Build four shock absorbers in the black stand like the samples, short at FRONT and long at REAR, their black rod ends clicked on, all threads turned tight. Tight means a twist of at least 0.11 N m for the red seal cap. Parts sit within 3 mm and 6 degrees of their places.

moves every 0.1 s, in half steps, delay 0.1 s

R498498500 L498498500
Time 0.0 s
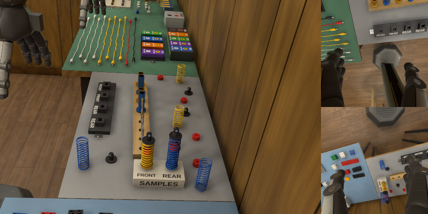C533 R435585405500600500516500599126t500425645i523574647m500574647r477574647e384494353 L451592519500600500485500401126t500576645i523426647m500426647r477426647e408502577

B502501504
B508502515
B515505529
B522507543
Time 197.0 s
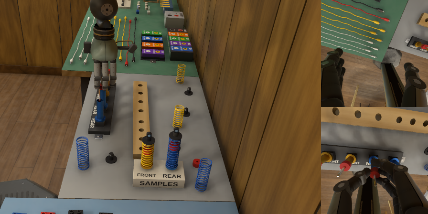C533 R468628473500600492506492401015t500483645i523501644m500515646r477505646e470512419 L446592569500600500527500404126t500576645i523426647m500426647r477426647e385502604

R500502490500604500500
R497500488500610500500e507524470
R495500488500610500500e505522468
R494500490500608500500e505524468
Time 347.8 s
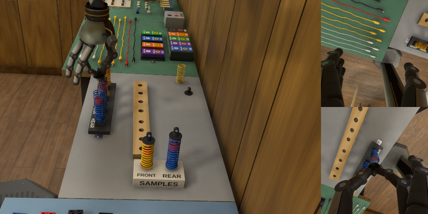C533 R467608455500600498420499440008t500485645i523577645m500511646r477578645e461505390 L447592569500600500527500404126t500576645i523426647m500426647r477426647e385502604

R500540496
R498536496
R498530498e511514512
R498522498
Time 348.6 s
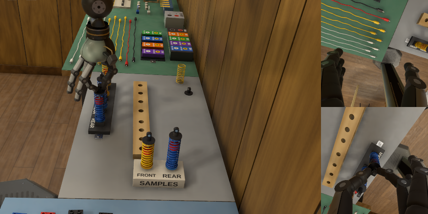C533 R467620455501600498420499440009t500485645i523577645m500511646r477578645e465511392 L447592569500600500527500404126t500576645i523426647m500426647r477426647e385502604

hold
R498500500t500503499m500495498
R498502500t500501500m500499500
R498500500t500499500m500501500
hold
R500500498t500498500m500501500
Rm500501500
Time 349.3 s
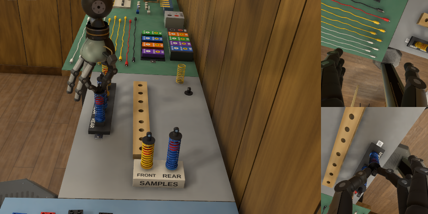C533 R467620455500600498420499440011t500484645i523577645m500513646r477578645e465511392 L447592569500600500527500404126t500576645i523426647m500426647r477426647e385502604

Rt500494500i500502499m500506500r500502499
R498496498t500491500i500513493m500512501r500512494
R498484498t500490500i500516491m500516501r500514492
R498468500t500493500i500516491m500510501r500514492
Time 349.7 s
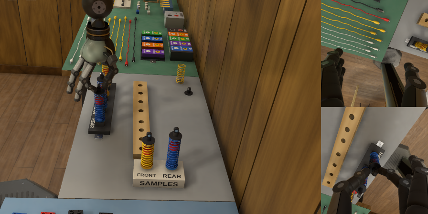C533 R467620455500600498420499440024t500478645i523584642m500520646r477583642e464511392 L447592569500600500527500404126t500576645i523426647m500426647r477426647e385502604

R498452500i500513491m500504500r500513491
R498446498i500510492m500499500r500510492
R498450498i500507494r500508493
R498462498r500505496
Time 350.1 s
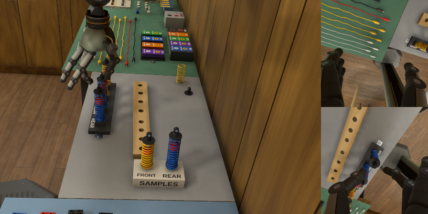C533 R467609455501600498420499440035t500473645i523599632m500526646r477598633e461506389 L447592569500600500527500404126t500576645i523426647m500426647r477426647e385502604

R498480498i500504496
hold
Rr500501500
Ri500503498
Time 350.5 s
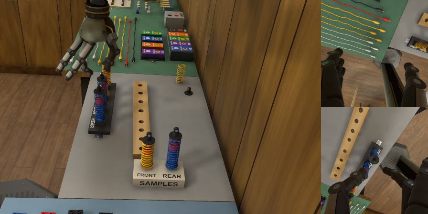C533 R467606455500600498420499440035t500473645i523600632m500525646r477602629e460505389 L447592569500600500527500404126t500576645i523426647m500426647r477426647e385502604

R498498498 B500500501
Ri500503497 B504501511
Ri500501499 B510503528
Rr500502498 B516505545
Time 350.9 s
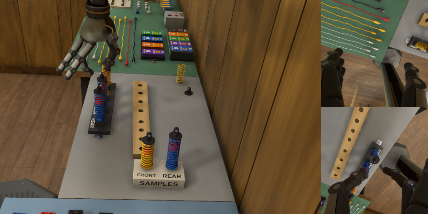C533 R468606457501600498422499438035t500473645i523602629m500525646r477601631e465505394 L445592570500600500529500404126t500576645i523426647m500426647r477426647e381502606

B520507554
B520507554
B516506544
B510504528
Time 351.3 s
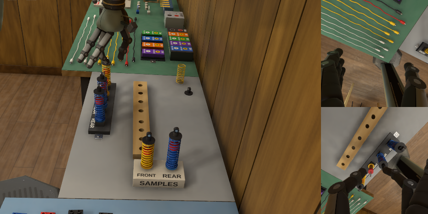C533 R476606478500600498431499428035t500473645i523602629m500525646r477601631e479505411 L438592587500600500542500409126t500576645i523426647m500426647r477426647e370502612

hold
hold
hold
hold
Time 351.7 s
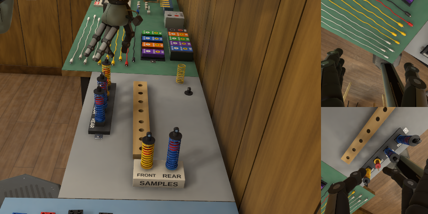C533 R477606485501600498435499424035t500473645i523602629m500525646r477601631e484504419 L433592592501600500547500412126t500576645i523426647m500426647r477426647e365502614

hold
R500500504
hold
hold
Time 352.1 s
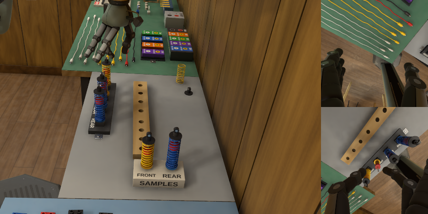C533 R478606485501600498434499424035t500473645i523602629m500525646r477601631e484505419 L434592592500600500547500411126t500576645i523426647m500426647r477426647e365502614

hold
hold
R508490508500504500500t500497500m500503500
R521480519500510500500t500494500m500506500
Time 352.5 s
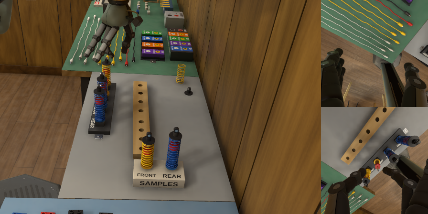C533 R477606485501600498434499424035t500473645i523602629m500525646r477601631e484504419 L433592592500600500547500411126t500576645i523426647m500426647r477426647e365502614

R540482534500520500500t500493500m500507500
R556488549500530500500
R573498565500542502500m500503500
R583504574500554502500t500498500e514514577
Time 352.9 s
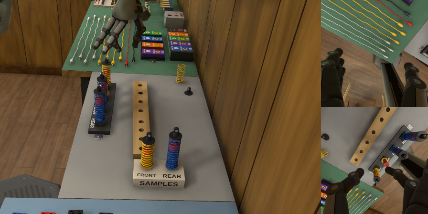C533 R486602492500600498424499435046t500467645i523602629m500531646r477601631e485504425 L433592592500600500547500411126t500576645i523426647m500426647r477426647e365502614

R587512574500562500500e512520586
R588518576500568500500e512532586
R585524574500568500500e510542590
R585528574500568500500e504548594
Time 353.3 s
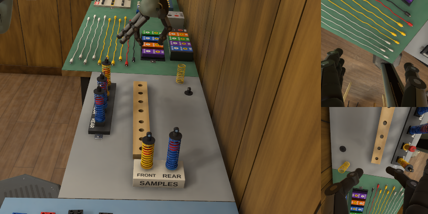C533 R507605511497600498402496480049t500466645i523602629m500533646r477601631e488511447 L434592592500600500547500411126t500576645i523426647m500426647r477426647e365502614

R583534572502568500500
R581542568502564500500
R571548559502554498500
R558552549502544498500
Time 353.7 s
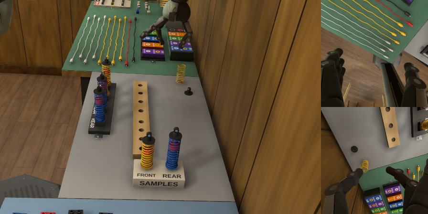C533 R525614526495600500404495529049t500466645i523602629m500533646r477601631e487525468 L434592592500600500547500411126t500576645i523426647m500426647r477426647e365502614

R542550534502532498500
R527548521500522498500
R514538509500514498500
R504526502502508498500
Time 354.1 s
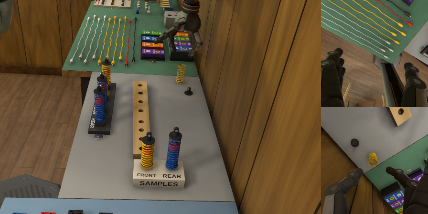C533 R533623534495600501412495548049t500466645i523602629m500533646r477601631e483535480 L433592592500600500547500411126t500576645i523426647m500426647r477426647e365502614

R500514496502504498500
hold
hold
hold
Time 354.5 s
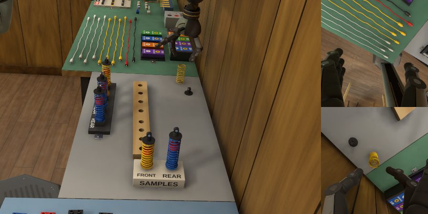C533 R534627534496600502414496551049t500466645i523602629m500533646r477601631e482539481 L433592592500600500547500411126t500576645i523426647m500426647r477426647e365502614

hold
R498498496
R498506496t500504500m500497500r500502498
R494524496t500505500m500495500
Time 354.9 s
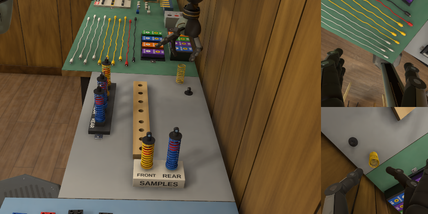C533 R534627534497600502414496551049t500466645i523602629m500533646r477601631e482539482 L433592592500600500547500411126t500576645i523426647m500426647r477426647e365502614

R492536494t500505500
R494542494t500505500m500495500r500502498
R496538496t500505500m500495500
R496528496t500505500m500495500
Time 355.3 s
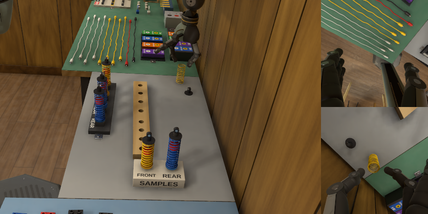C533 R533635534496600502414496551039t500471645i523602629m500527646r477600631e482544482 L433592592500600500547500411126t500576645i523426647m500426647r477426647e365502614

R498514496t500505500m500495500
R496508496t500505500m500495500
Rt500505500m500495500
Rt500505500m500495500
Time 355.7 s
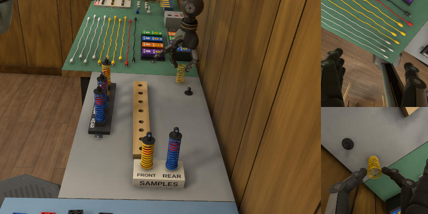C533 R533639535496600502414496551029t500476645i523602629m500522646r477600631e482546483 L433592592500600500547500411126t500576645i523426647m500426647r477426647e365502614

Rt500502499m500497499r500502498
R498500494t500504498i500495504m500493497r500499500
R498492494i500494505r500497502
R496476494t500506499i500494505m500492498r500497503
R490456492t500506499i500494505r500498501
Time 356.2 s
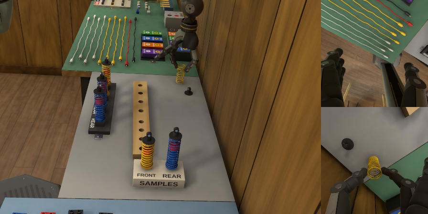C533 R533638534497600502414496551026t500477645i523598633m500520646r477595635e482544482 L433592592500600500547500411126t500576645i523426647m500426647r477426647e365502614

R479440485i500494505
R467428473i500494504r500499500
R446422460i500497502r500495503e529428423
R428426451i500500499r500493504e524426409
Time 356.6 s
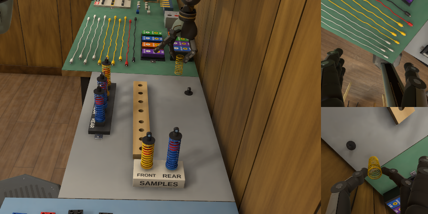C533 R528625531497600502414496551026t500478645i523591638m500521647r477593636e488531468 L433592592500600500547500411126t500576645i523426647m500426647r477426647e365502614

R415434444i500498501e516434409
R407444440e508444412
R405452438i500496503e502452416
R401460436e495454426
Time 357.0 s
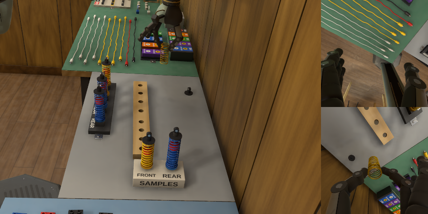C533 R513613521498600502414497551026t500478645i523590639m500521647r477587640e490520452 L433592592500600500547500411126t500576645i523426647m500426647r477426647e365502614

R401466434e493464430
R397472433e495476432
R399478435e495486438
R399484435e495492444
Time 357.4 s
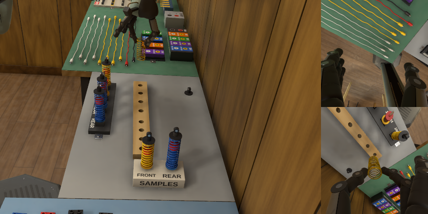C533 R489604506498600503414496551026t500478645i523587641m500521647r477587640e489511432 L433592592500600500547500411126t500576645i523426647m500426647r477426647e365502614

R403492436e496498452
R415506444e498502466
R432526457e503512482
R457540474e510522498
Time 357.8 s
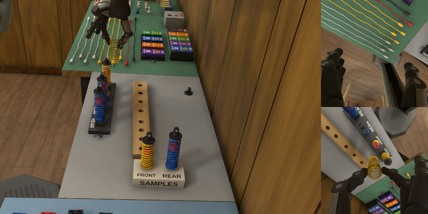C533 R470604494497600503414497551026t500478645i523587641m500521647r477587640e488511424 L433592592500600500547500411126t500576645i523426647m500426647r477426647e365502614

R481546489e514530507
R494542496e513526511
R498532498e508518508
R500518498e504510504
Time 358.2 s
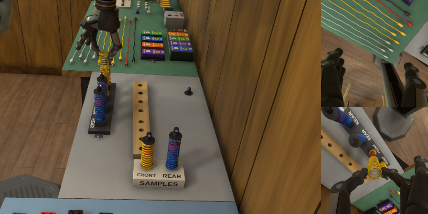C533 R466614492497600502414496551026t500478645i523587641m500521647r477587640e490516425 L434592592500600500547500411126t500576645i523426647m500426647r477426647e365502614

hold
R498500498
hold
hold
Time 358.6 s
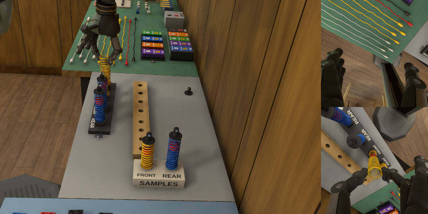C533 R466615492497600502414496551026t500478645i523587641m500521647r477587640e491517426 L433592592500600500547500411126t500576645i523426647m500426647r477426647e365502614

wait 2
R500502498500500502500
R500506496500500504500
R500508496498500504500
R500506496498500504500
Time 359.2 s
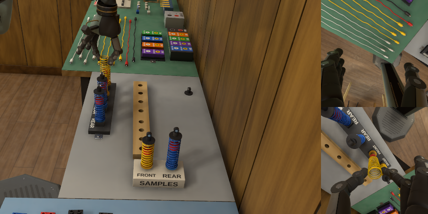C533 R466617491495600502414495551026t500478645i523587641m500521647r477587640e491518425 L433592592500600500547500411126t500576645i523426647m500426647r477426647e365502614

R500506498
R500506498
R498506498
R498506498
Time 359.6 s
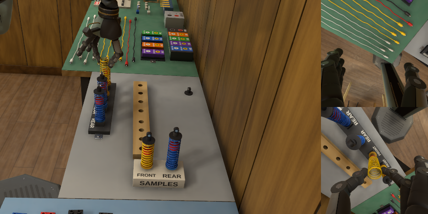C533 R467618491493600501414494551026t500478645i523587641m500521647r477587640e491519425 L433592592500600500547500411126t500576645i523426647m500426647r477426647e365502614

R498506498
R500504498
hold
hold
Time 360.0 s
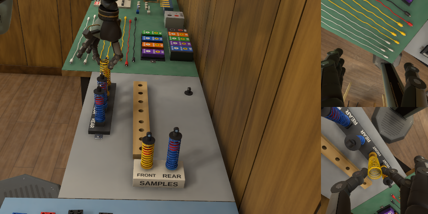C533 R467619491493600501414494551026t500478645i523587641m500521647r477587640e492520426 L433592592500600500547500411126t500576645i523426647m500426647r477426647e365502614

hold
R498510498
R498522498
R498530498
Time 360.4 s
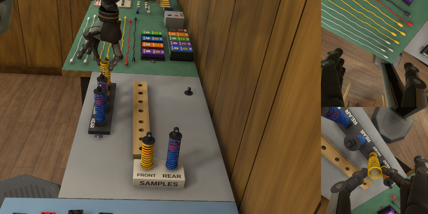C533 R467622491493600501414494551026t500478645i523587641m500521647r477587640e492522426 L433592592500600500547500411126t500576645i523426647m500426647r477426647e365502614

R498534500
R498532500
R498528498
R498518498
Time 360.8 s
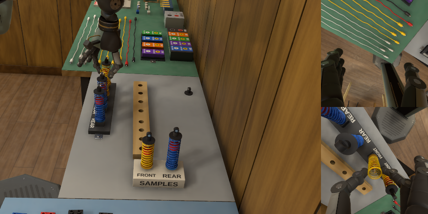C533 R467628491493600501414494551026t500478645i523587641m500521647r477587640e493525428 L434592592500600500547500411126t500576645i523426647m500426647r477426647e365502614

R498512498
R498506498
hold
hold
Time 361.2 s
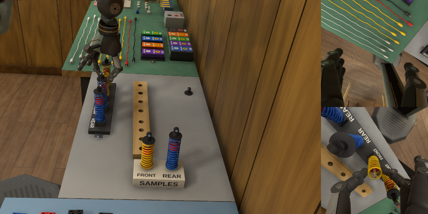C533 R467631491493600501414494551026t500478645i523587641m500521647r477587640e494528428 L433592592500600500547500411126t500576645i523426647m500426647r477426647e365502614

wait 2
Rt500502499m500496499
R500500498t500501500m500499500
Rt500499500m500501500
Rt500499500
R498498498t500499500m500501500
R498496500t500498500m500501500
R498480500t500494500i500501499m500505500r500501499e496484502
